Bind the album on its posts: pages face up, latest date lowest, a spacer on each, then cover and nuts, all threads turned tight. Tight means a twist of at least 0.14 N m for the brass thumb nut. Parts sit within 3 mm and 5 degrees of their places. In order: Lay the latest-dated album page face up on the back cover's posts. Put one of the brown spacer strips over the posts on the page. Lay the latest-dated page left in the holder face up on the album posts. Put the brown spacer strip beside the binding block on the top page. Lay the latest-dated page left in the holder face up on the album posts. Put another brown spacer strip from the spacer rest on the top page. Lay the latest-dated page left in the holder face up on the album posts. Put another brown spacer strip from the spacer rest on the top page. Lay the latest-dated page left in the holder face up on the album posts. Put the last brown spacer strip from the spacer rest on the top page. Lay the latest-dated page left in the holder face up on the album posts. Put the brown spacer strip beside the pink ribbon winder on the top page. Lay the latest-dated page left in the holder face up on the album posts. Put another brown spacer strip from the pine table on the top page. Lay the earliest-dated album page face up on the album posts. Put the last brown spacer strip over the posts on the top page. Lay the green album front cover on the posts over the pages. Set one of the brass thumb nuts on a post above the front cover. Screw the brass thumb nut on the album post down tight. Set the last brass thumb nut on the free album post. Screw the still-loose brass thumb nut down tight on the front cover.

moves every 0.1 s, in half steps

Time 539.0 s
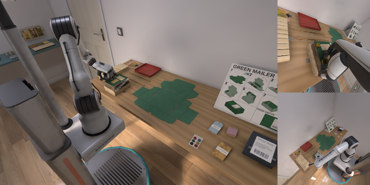C538 R423668515500600499599500513012t524542654i525590656m509561598r485559584l468558576e414540426

R502498500502400500500m500501503r500500503l501500502
R502498498502402500500i500501500r500500503l501500502
R502498498502404500500r500500503l501500502
R502498498502412502500i500497501m500500505r500498507l501498507
R500498498502428502500i501491501l501498506
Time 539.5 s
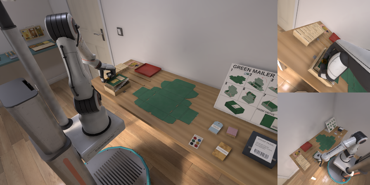C538 R423668516500600499551501586013t524542654i525590656m509562602r486558589l469556581e421536407

R500498498502444502500t501502500i500499500l501499504
R502500500502468502500t501506499i500498499m500500498r500500498l501500498
Rt501509498i501497497m500499495r500500496l501501496
R502498498500518502500i501496498r500500496
R502498498500540500500i501495498m500500495r500500496l501501496
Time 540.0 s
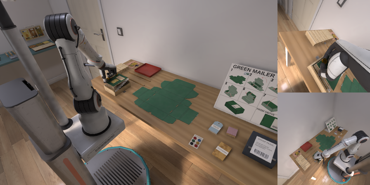C538 R423668515500600499531501595007t525545654i525587656m509561601r486557590l470556581e422535404

R502498500500560500500m500500495r500501496
R504496498500578500500r500501496l501501497
R504496498500590500500t501507497m500500496r500501496l500501497
R502498498500598498500m500500496r500501496l500501497
R498498498498604498500t501508497m500500496r500501496l500501497
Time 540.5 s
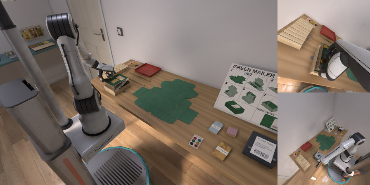C538 R423668515499600501587500549007t524545655i526585655m509561594r486558584l470558576e418537416

R498500498496604500500m500501496r500501497l500501497
R498500500496604502500r500501497
R498500500496606500500m500502498r499502498l500501498
R498500500496606500500t503508497
R498500500498604502500i500496499m500502499r499502499
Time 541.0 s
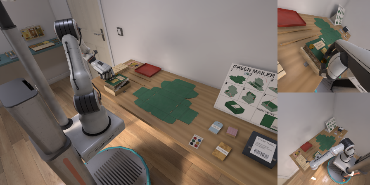C538 R422668515501600501589500454007t523546655i526585655m509563590r486560580l469559572e412547440

R498500500498604502500
R498500500498604504500
R498498502498606504500
R500498502500606504500
R500498502500600504500
